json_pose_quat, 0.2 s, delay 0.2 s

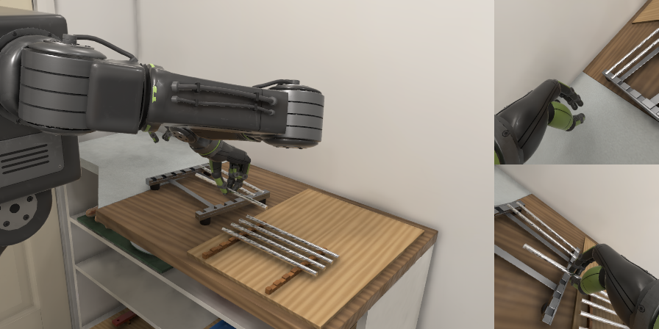R 499 -73 73, 10 -2 -99, 99 -11 10, 4, tips 14 37 124, 24 56 126, 7 57 125, -10 43 56, -22 42 51. L 583 268 95, 10 -4 -99, -95 30 -11, 13, tips 15 -33 125, 24 -61 125, 7 -61 125, -10 -40 66, -21 -39 60. Base. Camera -238 -731 524, 72 59 -37, 65 -76 4
{"right": {"position": [0.499, -0.073, 0.073], "rotation": [0.041, 0.744, 0.666, 0.032], "gripper": 0.004, "thumb": [0.014, 0.037, 0.124], "index": [0.024, 0.056, 0.126], "middle": [0.007, 0.057, 0.125], "ring": [-0.010, 0.043, 0.056], "little": [-0.022, 0.042, 0.051]}, "left": {"position": [0.583, 0.268, 0.095], "rotation": [0.030, -0.590, 0.806, -0.046], "gripper": 0.013, "thumb": [0.015, -0.033, 0.125], "index": [0.024, -0.061, 0.125], "middle": [0.007, -0.061, 0.125], "ring": [-0.010, -0.040, 0.066], "little": [-0.021, -0.039, 0.060]}, "base": [0.000, 0.000, 0.000]}

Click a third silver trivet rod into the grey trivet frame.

{"right": {"position": [0.552, 0.009, 0.073], "rotation": [0.029, 0.758, 0.651, 0.021], "gripper": 0.000, "thumb": [0.016, 0.053, 0.118], "index": [0.023, 0.049, 0.123], "middle": [0.006, 0.048, 0.120], "ring": [-0.011, 0.043, 0.056]}, "left": {"position": [0.583, 0.287, 0.097], "rotation": [0.028, -0.588, 0.807, -0.043], "index": [0.024, -0.060, 0.126], "middle": [0.007, -0.060, 0.125]}}
